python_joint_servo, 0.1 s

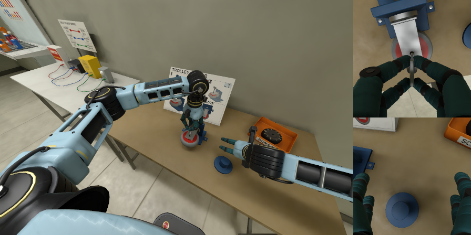R joints 91 48 -107 130 -142 73 0, 481 -118 974, 64 6 -76, 9 -100 0, 112, tips 19 -66 131, 19 66 131, -19 66 132, -19 -66 131. L joints 82 31 -78 94 -96 98 -49, 490 102 1012, 0 0 -100, -36 -93 0, 0, tips 18 7 131, 19 -8 131, -19 -7 130, -19 7 130. Torso joints 733. Base. Camera 129 30 1435, 65 26 -71, 38 -93 0
right.servo_j([1.595, 0.833, -1.874, 2.271, -2.471, 1.266, -0.005])
right.gripper.move(0.112)
right.move_thumb(0.019, -0.066, 0.131)
right.move_index(0.019, 0.066, 0.131)
right.move_middle(-0.019, 0.066, 0.132)
right.move_ring(-0.019, -0.066, 0.131)
left.servo_j([1.433, 0.540, -1.360, 1.632, -1.683, 1.718, -0.862])
left.gripper.move(0.000)
left.move_thumb(0.018, 0.007, 0.131)
left.move_index(0.019, -0.008, 0.131)
left.move_middle(-0.019, -0.007, 0.130)
left.move_ring(-0.019, 0.007, 0.130)
torso.move(0.733)
base.move(0.000, 0.000, 0.000)

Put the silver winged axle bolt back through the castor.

right.move_middle(-0.019, 0.067, 0.132)
left.servo_j([1.418, 0.544, -1.369, 1.634, -1.696, 1.700, -0.866])
left.move_thumb(0.018, -0.020, 0.115)
left.move_index(0.019, 0.035, 0.092)
left.move_middle(-0.019, 0.034, 0.089)
left.move_ring(-0.019, -0.034, 0.091)
